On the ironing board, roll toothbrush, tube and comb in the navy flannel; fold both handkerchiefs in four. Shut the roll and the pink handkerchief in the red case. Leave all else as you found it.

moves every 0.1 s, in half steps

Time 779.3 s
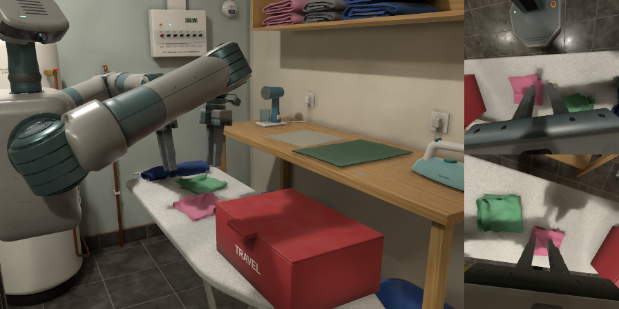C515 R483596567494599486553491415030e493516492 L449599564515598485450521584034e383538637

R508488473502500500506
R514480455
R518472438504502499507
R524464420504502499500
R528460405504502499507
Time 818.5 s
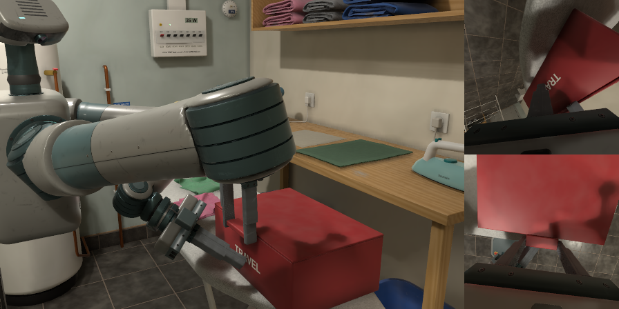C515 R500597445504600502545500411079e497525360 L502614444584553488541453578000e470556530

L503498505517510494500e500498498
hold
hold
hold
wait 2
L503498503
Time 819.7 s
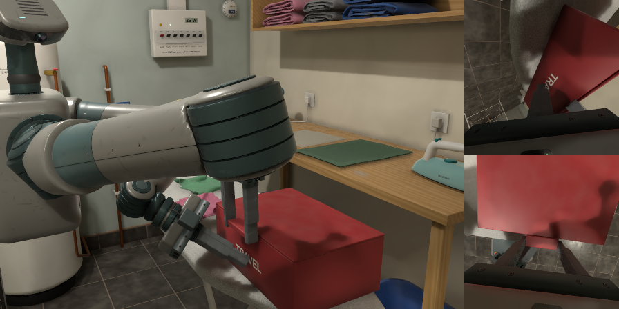C515 R500597445504600502545500410080e497525360 L503614445584552488543448573000e470555531

L510498508
L508498506
hold
L510498508
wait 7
R491496498 L510500508
R491494498
R491492498 L510502508
hold
hold
hold
R491490498
R491488498
L510504508
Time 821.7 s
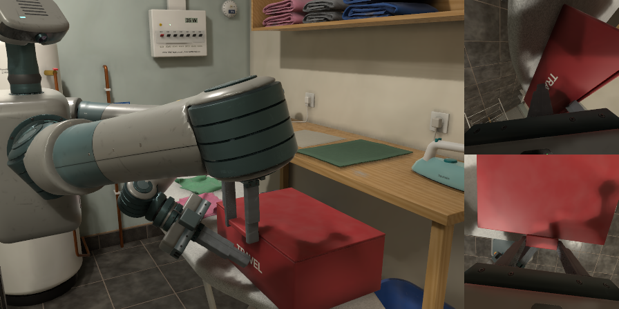C515 R501597445504600502545500411079e497525360 L504614446584552487543448573000e470555532

hold
R489488498
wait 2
R489484498
R489482498
L508506508
hold
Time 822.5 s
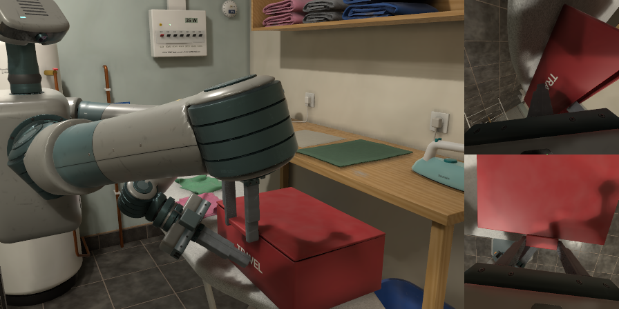C515 R501596445503600502545500410079e497524360 L504614446585552487543447573000e470555532

hold
hold
hold
hold
L501504504
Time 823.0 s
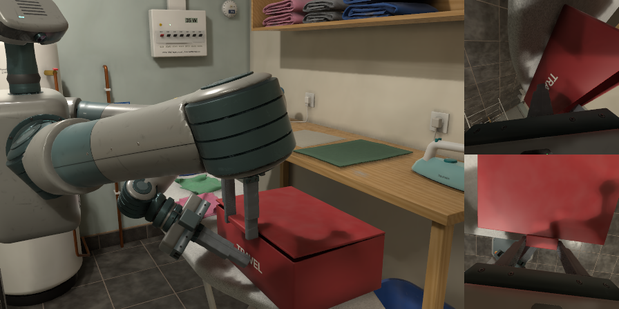C515 R500595445503600501545500410079e497524360 L504614445585552487543447573000e470555532

L492504500
L483502496e500518490
L478500493e499532494
L479496491
L484494494
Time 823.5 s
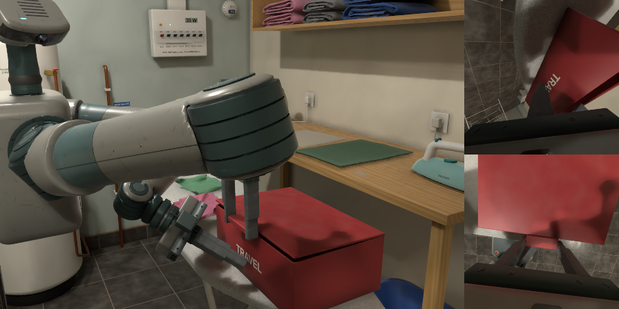C515 R500595445503600501545500410080e497524360 L502615445584552488543448574000e470558530

hold
hold
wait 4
L496498499
Le500506502
hold
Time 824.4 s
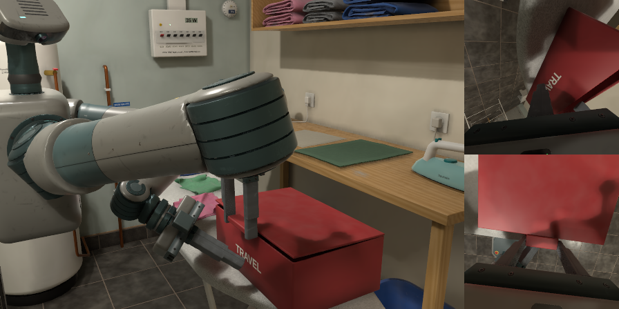C515 R500595445503600501545500410079e497524360 L501615444585552488542447574000e470559529

hold
hold
hold
R496500499502500500506
hold
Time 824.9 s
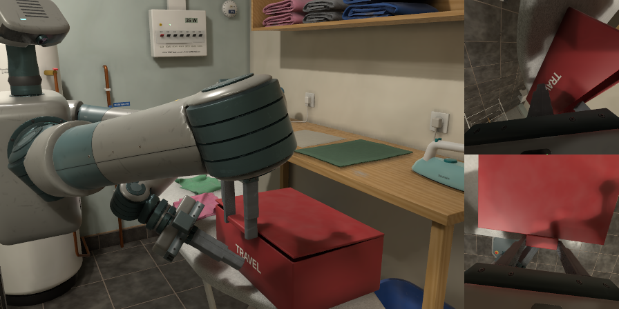C515 R500595445503600501545500411080e497524360 L501615444585552488543447574000e470560530

hold
R496500499500500500500
hold
L498498500
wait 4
R496494499 L493496504499498502500
R496486501 L487496507497496505500
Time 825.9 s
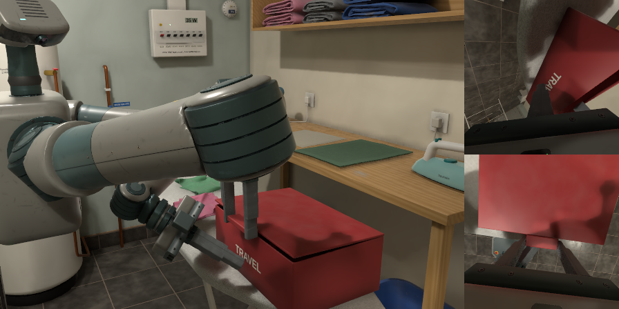C515 R500595445503600502545500411080e497525360 L500615444584553489542448574000e470560530

R498476500501500498500 L479494515494490508500
R500464502e493484498 L470492522490486511500
R503452503 L463490527489482515500
R505444505501502498500 L458488533486478518500e499508513
R508440506501502496500 L460488538486476520500e501488514
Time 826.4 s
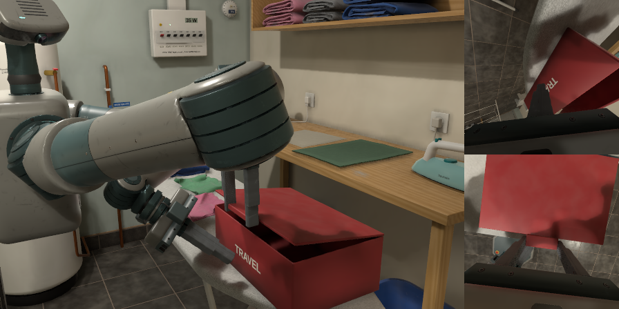C515 R501587445504600502545500411080e496521360 L495613449580559493538457582000e470561531

R510440508503502495500 L463488542484474520500e502476518
R513438509 L466486545484474520500e503458520
R514440509 L466484547484474520500e502454526
R517440510503502497500 L467482549485474522500e502450533
R517442512503502495500e498488500 L469482549485474522500e500448535
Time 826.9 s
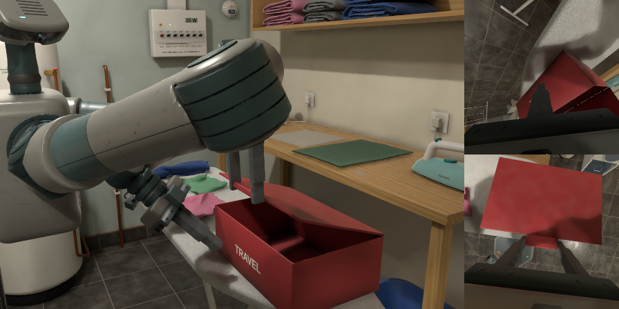C515 R503577446505600503545500411080e495516361 L489611457573569499530470591000e470554536

R520442514e498480509 L467482551485474522500e497446540
R522444513 L467482551484476520500e495444540
R524444515501502496500 L467480551484476520500e493440549
R525446517 L466480554485476522510e489438550
R527448516503500495500 L468480555485474522507e488442554
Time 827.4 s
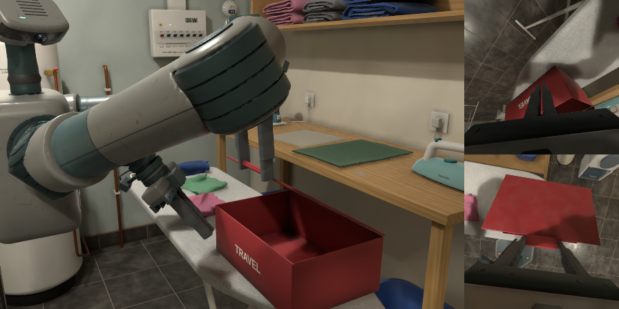C515 R509566449507600504545500411080e495512364 L482608468560580503516485598010e469543544

R529446518 L468476557485474522500e484438561
R531448519503500495500 L469476559485474522504
R531452519 L469476561485474522505
R534452521503500495500 L472476562485474522500
R536454520 L475478566484476520508
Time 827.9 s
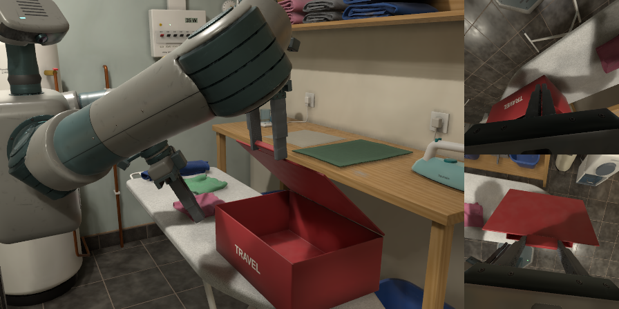C515 R516556453509599505545500411080e496508368 L477603480547588503499497600004e466535557

R538456522 L477480565484476520500
R538458522503502495500 L477480567486478520513
R541460523 L480482569488478517500
R541462523e507480527 L482482570490480517505
R542464523 L484484572489482515500
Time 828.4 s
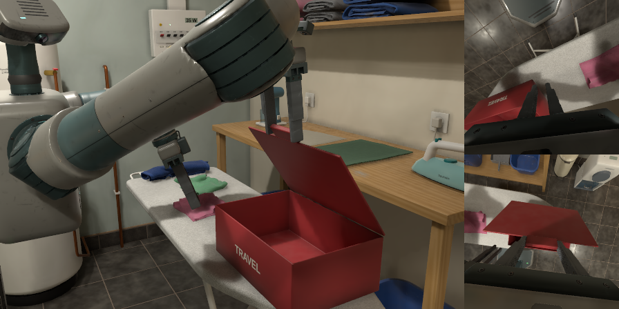C515 R523549456511599506545500410080e497504373 L474600492536593501486504599022e461537574

R543466525503500495500 L487484573489484515505
R545468524 L489486573489484513500
R545470526503500495500 L489488573491484513505
R545472526503500495500 L487490573491484513500
R547474526 L487494573491484513505
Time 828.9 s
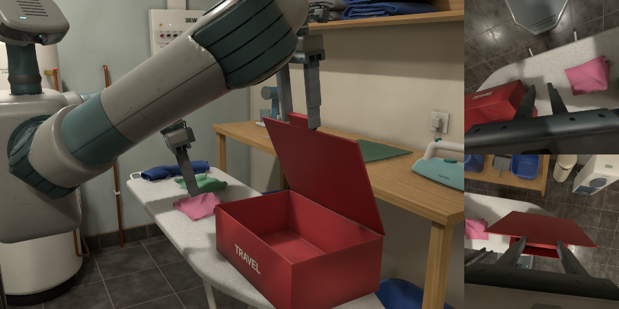C515 R534543461513599506545500410080e499501379 L472597507527596497473510596037e452539591

R548476528 L485496576493486512500
R550478527503500495500 L483498574494488510505
R550480527 L481498575494490508500
R550482527503500495500e511490538 L480498573496492507505
R550486527 L479498573496492507500
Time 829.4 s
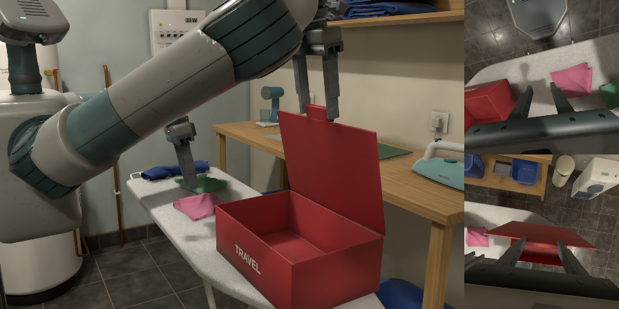C515 R544540467514599507545500411080e502499386 L469597522521598495465512593047e440542606

R550488529503500495500 L479498573496492507504
R550490529503500495500 L476498572496492507500
R550492527 L474500572496492507500
R545494526503500495500 L472502573497494505500
R541496523 L472506571497494505503e425512555
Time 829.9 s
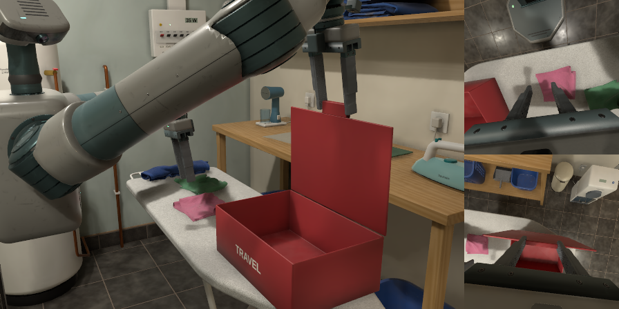C515 R553539471516598508544500410080e504498394 L465597535517598493460513591051e427545618

R531498519 L472510571
R524498513 L471512567499496502500
R513498509 L472514562499496502500
L474512556
L479510542499498502500
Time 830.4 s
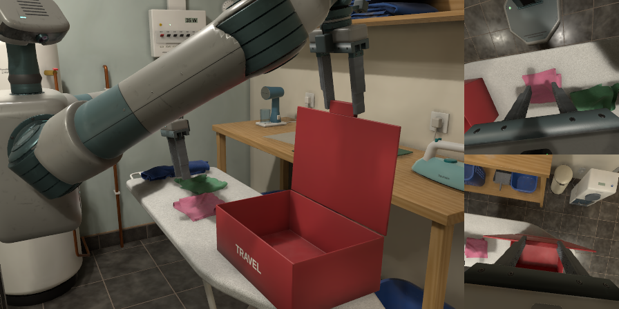C515 R558539474517598509545500410080e506499398 L460600548515599492458514590054e412548628

L483508531500498502503
L488504519
hold
L497500505500500500500
hold
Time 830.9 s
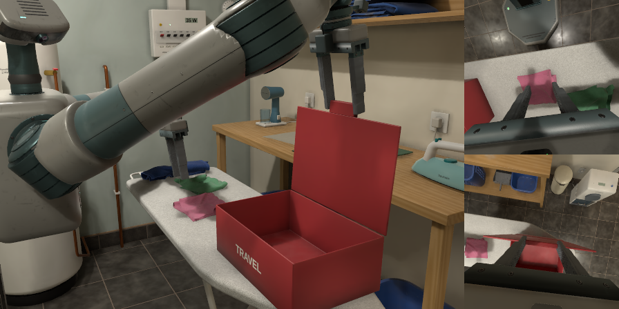C515 R558539474517598509545500410080e506499398 L459601552514599492457514589057e408549630

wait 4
R498496500 L496498499
R500496502501500498500
R503496503
R508496506
R510496508503500495500 L498498500
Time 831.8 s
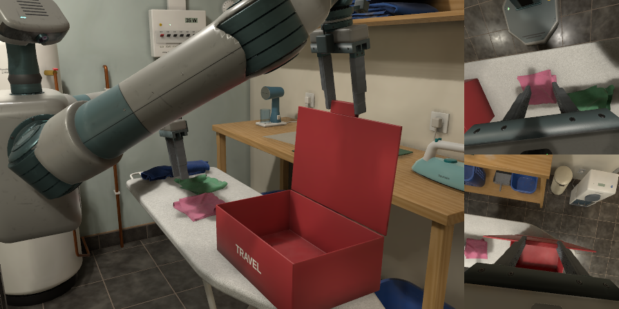C515 R559539474518598509545500411080e506499398 L458601552514599492457514589057e408549630

R512496507
R494498499500500500500
R491496496500500500500
hold
hold
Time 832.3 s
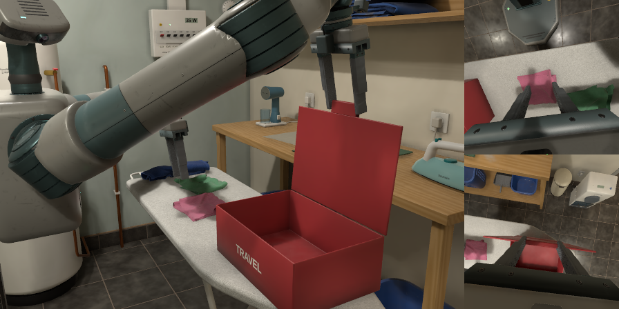C515 R560539475519598509545500411080e506499398 L458601552514599492457514589057e408549630

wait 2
R498496500500502500500
R500496502
R505496503
R509498504501502498500
R514498507
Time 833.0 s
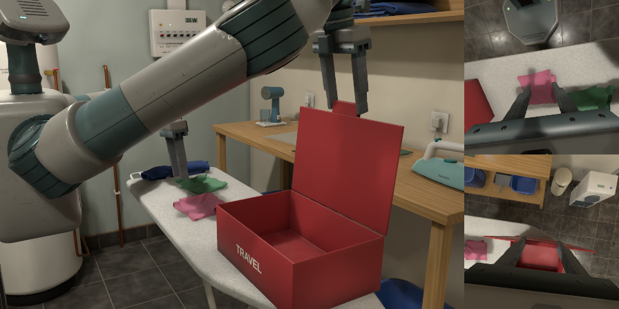C515 R560539475518598509545500410080e506499399 L458601552514599492457514589057e408549630

R516498508
R516498508
R516498508503502495500
R514498509
R513498509
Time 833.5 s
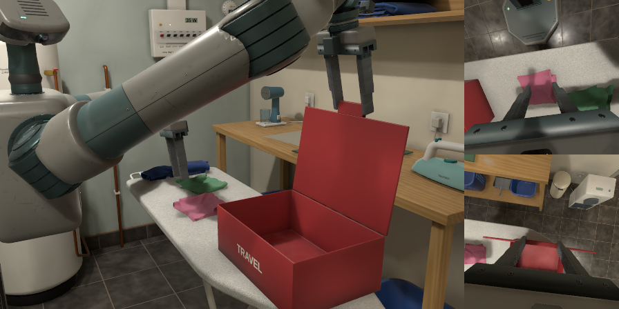C515 R564540477520597510544500410080e507499401 L459601552514599492457514589057e408549630

R510498506
R508498506501500498500
hold
hold
hold
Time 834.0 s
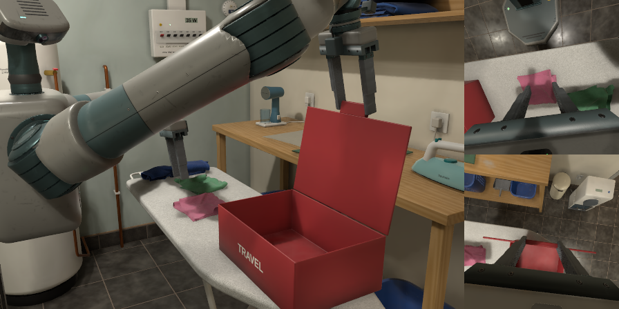C515 R566540478521597510544500410080e508500402 L458601552514599492457514589057e408549630

R498496500502500500520
hold
R496498499
R495498497
hold
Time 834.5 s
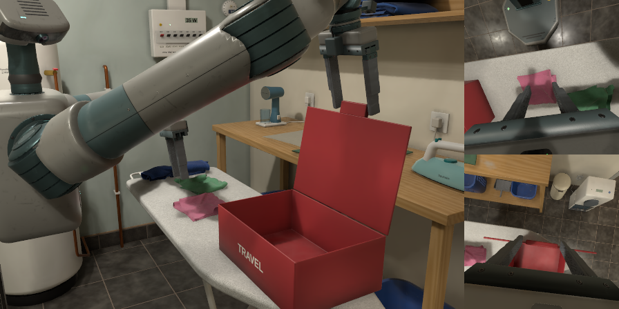C515 R566540478521597511544501410100e508500401 L458601552514599492457514589057e408549630

hold
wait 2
R496486499
R493472498
R486448495498500500500
R474434494498500500495
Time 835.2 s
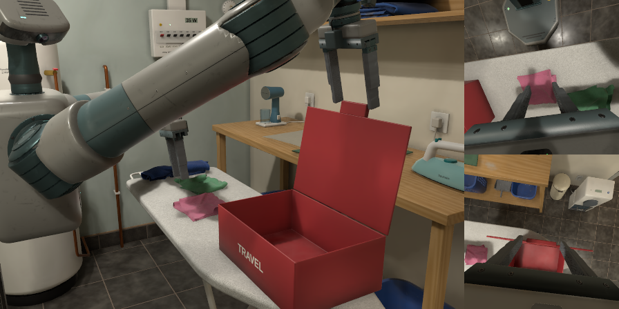C515 R565535477521597511544500410100e507498402 L459601552514599492457514589057e408549630

R448438504497500503500
R419452522495500505495
R401470540494500508500
R392482555494500510496e486468536
R395494567494500510500e488470544
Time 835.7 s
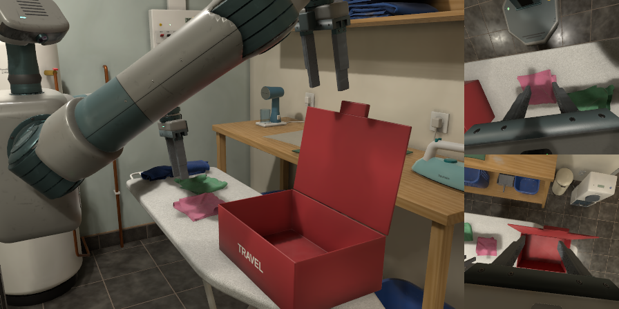C515 R549527483517598508544499410086e504492405 L458601552514599492457514589057e408549630

R396502572496500509496
R401512575496500509500 L498498499
R404520579497500511496
R408530580497500511500
R411536581497500511497
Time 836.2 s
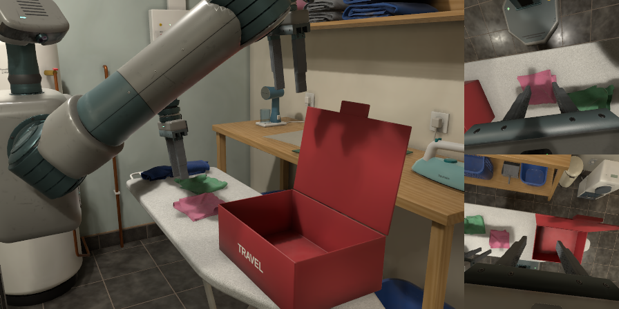C515 R532530497512599505544499410078e502488415 L458601552514599492457514589057e408549630

R415542582496498509500
R417546582496498509496e501498574
R421550583496500509500
R423552582496500509497
R427556583496500509500
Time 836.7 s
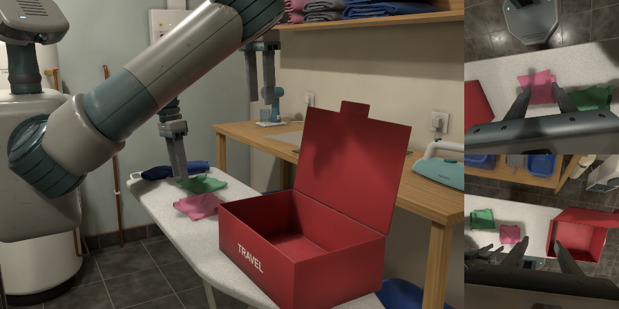C515 R515541516505600501544499410068e503487429 L458601552514599492457514589057e408549630

R429560583496500509497 L498500499502500500500
R433566580498500509500
R437570579498500509500 L498500500504500499500
R440576576498500509500 L498498500504500499500
R444580573498500509495 L498500500504500499497
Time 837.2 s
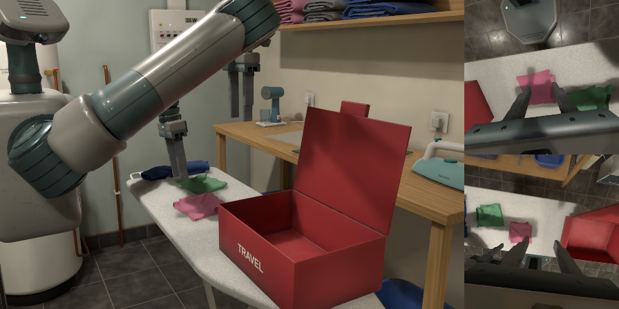C515 R504553530500600499544499410065e503491446 L458601552515599493457513589057e408549630

R445584571498500507500e500538584 L498500499504500499500
R448588568498500507500e497540583 L498500499504500501500
R450588566498500507500 L498500499504500501500
R451592563498500509495 L498502500504500499500
R455594560498500509500 L498502500504500499500
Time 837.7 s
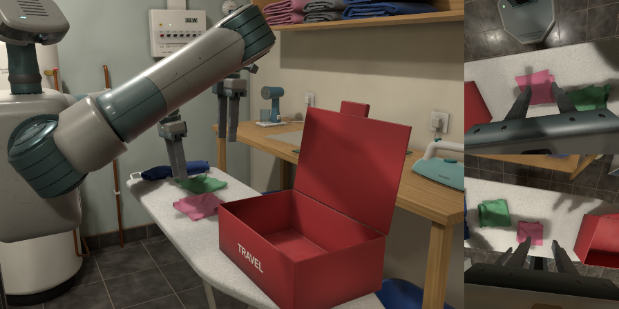C515 R493572546494600496544499410055e503499462 L458602553515599496457510590054e409548629

R456598558498500507500 L498504500504500499500
R458600557498500507500 L498506500506498501500
R459602553499500504496 L500512502509498502500
R463604550 L500518502509498504500
R468604545500500502500 L503526503509498504500
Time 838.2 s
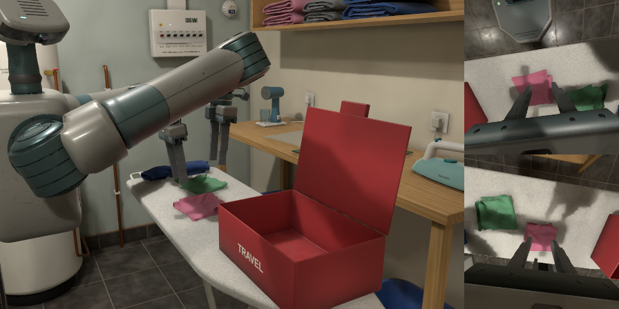C515 R485593557490599494544499410051e502511476 L458604554514599500456506590054e411549628

R472598540 L503528503509500504500
R475590533 L501528504507500504497
R481572523 L501522504507500502500
R485554516500500500500 L502516501
L500510500502500501500
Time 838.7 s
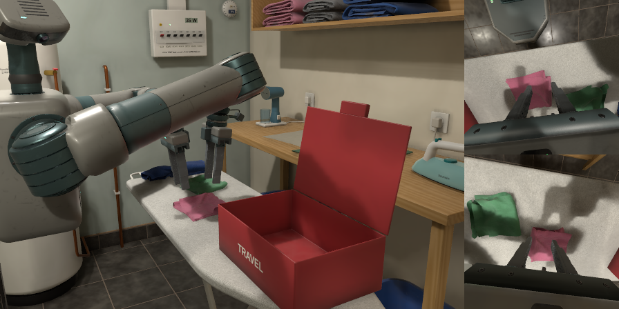C515 R481608563489599494544499410051e501521485 L459609555512599505456501590051e414551627

R495514503
hold
R500500498
L499498496
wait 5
R499498496 L501498496
R501498494
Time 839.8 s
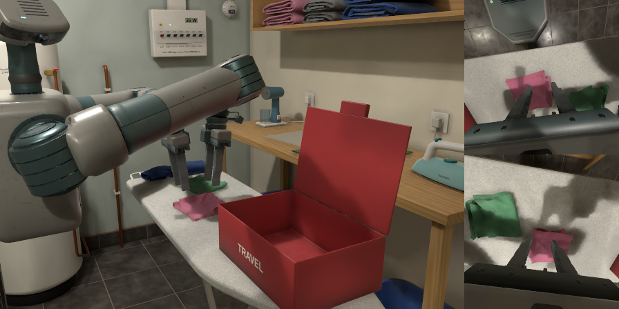C515 R481610564489599494544499410051e500523486 L459610555511599505456500590051e414552627

hold
hold
L499498496
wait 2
R500500498 L500502498
R498506499 L500506498
R498512499 L501512498500500498500
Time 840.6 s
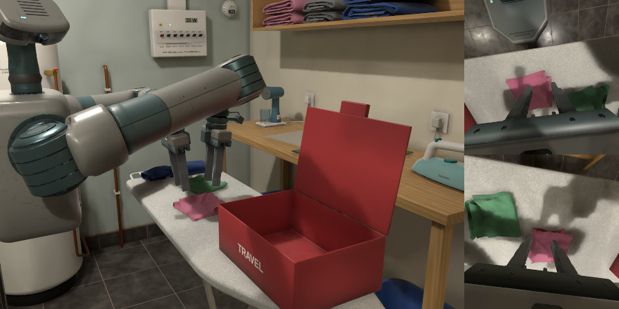C515 R481610563489599494544499410051e500523485 L459610555511599505456500590051e415552626

R498518499 L501518498498500499500
R498524499 L501524496
R498530499498498499500 L501528496495500497500
R498532499 L501532496
R498532499 L499534496495500497500
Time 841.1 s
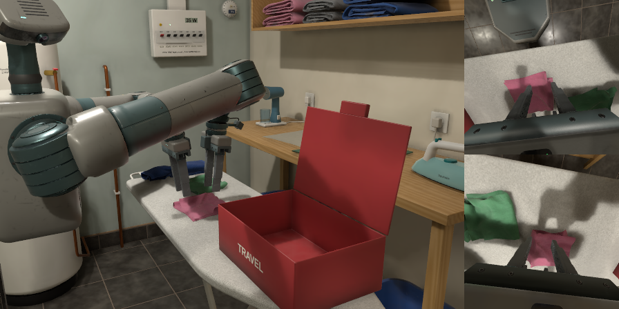C515 R481615564490599493545498411051e500526487 L459615554512599503456503590051e413556627

R498532499 L499534496
R500532498 L499532496
R500530498 L500530498
R500524498 L500526498
R500518498 L500520498
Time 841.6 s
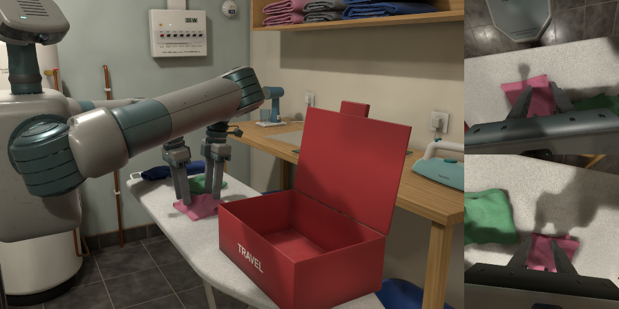C515 R481622564490599492545498411051e500530488 L459622554513599501456504590051e412561628

R500514498 L500514498
R499508496 L500508498
hold
hold
hold
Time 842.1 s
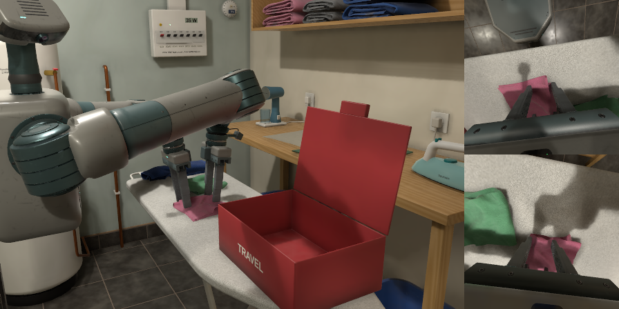C515 R481623564490599493545498411051e501531488 L459624554513599501456505590051e411562628

hold
L499498496
hold
R499502496 L499502496
L500504498
L500506498
R499504496 L501506498
hold
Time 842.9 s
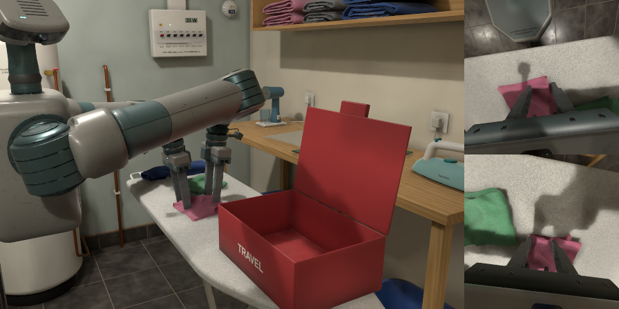C515 R481623564490599493545498411051e501531488 L460625554513599501456505590051e411563627

R499502496 L501506498
hold
R499504496
hold
L500504498
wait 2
R503502495498500499493 L501504498500500498494
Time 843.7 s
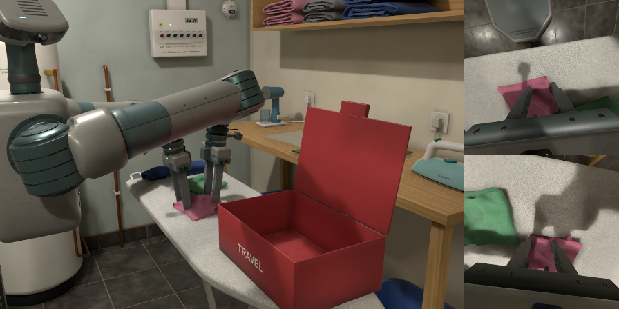C515 R481624564490599493545499411051e501531488 L460625554513599501456505590051e411563627

R502502493 L501504496
R502504493498500499490 L501502496500500500492
R501504494 L501504494
R501502494500500500490 L501502494500500500493
R500502492500500500490 L502504493
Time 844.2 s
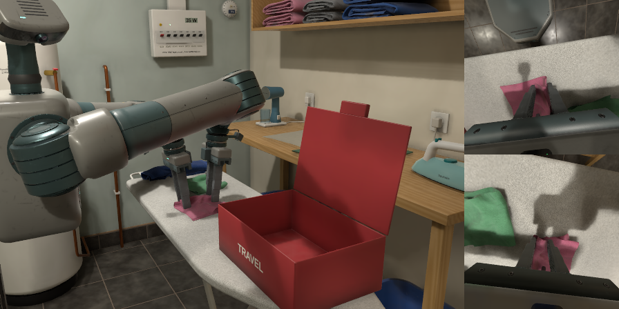C515 R481624564490599492545498411030e501531488 L460625554513599501456505590032e412563627

R502500491500500500495 L501504494502500500493
R502502491 L502504493
R502502493500500500490 L501502494502500500493
R502502493 L501504494
R501502494500500500492 L501504494500500500493
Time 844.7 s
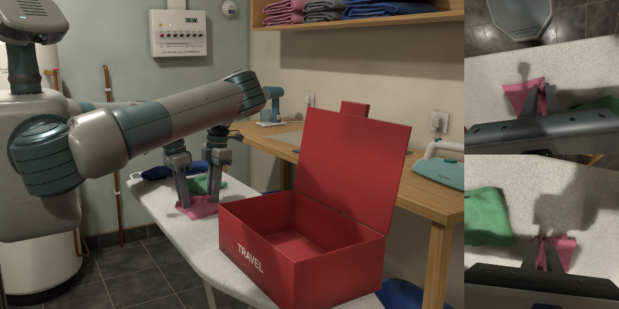C515 R482624563490599492545498411019e501531488 L461625553514599501456505590019e412564627

R501502494 L500504492
R502504491500500500495 L502504491500500502495
hold
R504504491500500500495 L502504493
R504504491500500500495 L502504491
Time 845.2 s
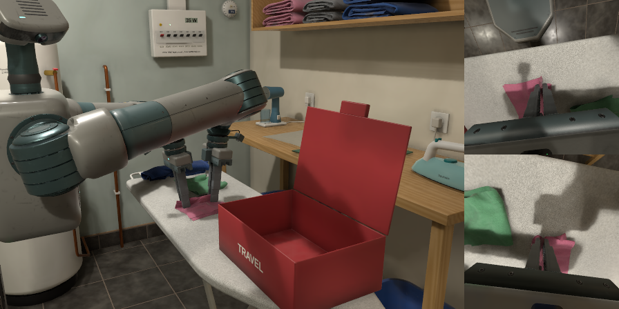C515 R482624562490599493545498411008e502531487 L461625552513599501456505590008e414564626

hold
hold
R502504493
hold
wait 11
R501500496 L501500494
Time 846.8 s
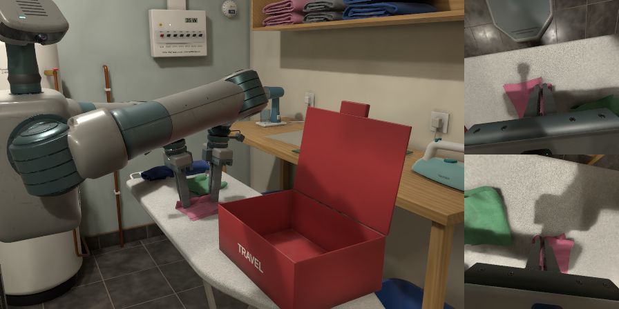C515 R482624562490599493545498411008e502531486 L461625552513599501456505590008e414564626

R503496495 L501496494
R503488495 L501488494
R503480495 L499478494502500500500
R501472494500500498500 L499468494502500501495
R499466494 L498462492
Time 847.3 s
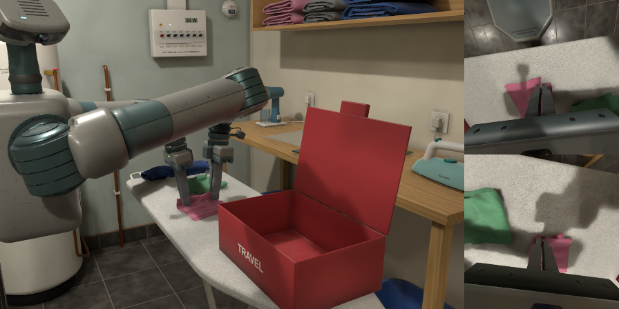C515 R483621561490599492545498411004e502529486 L461622551513599502456504590005e415562625

R499462496 L500458492502500501500
R501460496 L502458489
R502460493500500500490 L502458489502500501500
R502460491 L503460489
R504460491 L503460489
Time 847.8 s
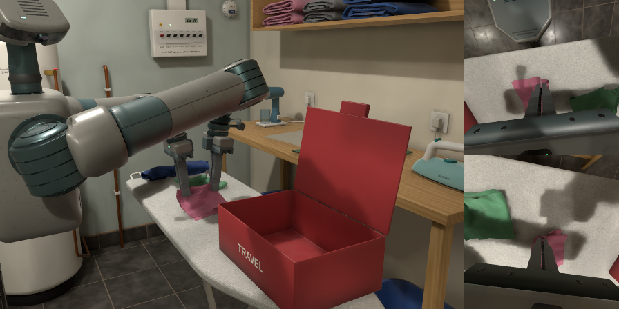C515 R483614560490599492545498411004e502525484 L462614550512599503456502590005e419557624

R503460489 L505460486502500501500
R505460488 L505460485
R505460485502502500500 L505460485
R506460482 L504460483
R508460482 L506462482
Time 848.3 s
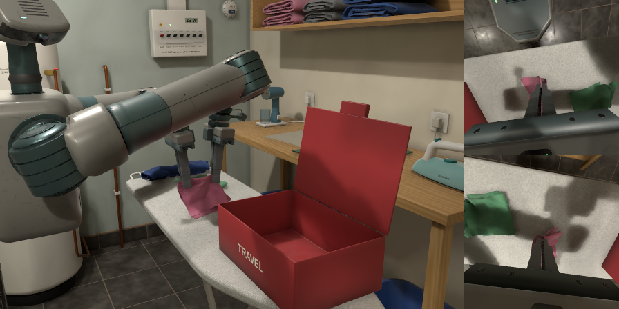C515 R484606558490599493544498410004e503520481 L463606548511599504456501590005e422551622

R508462482500500502500 L506462480
R508462482 L506462482502500500500
R508462482 L506462482
R508462482502500500500 L506462482502500501500
R507462480502502500500 L506462482
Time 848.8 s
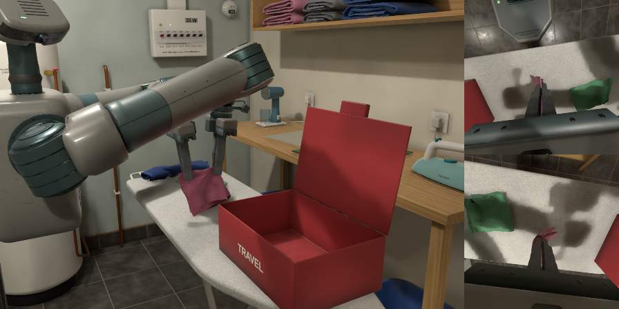C515 R486599555490599494544499410004e504516477 L464599545511599505456500590005e426546619

R507462480 L506462482500502502500
R507462480500504500500 L506462482
R508462482500504500500 L506462482500504500500e510468489
R508462482500506500500 L504462483e506464492
R507464480 L504464483500504500500e504456491
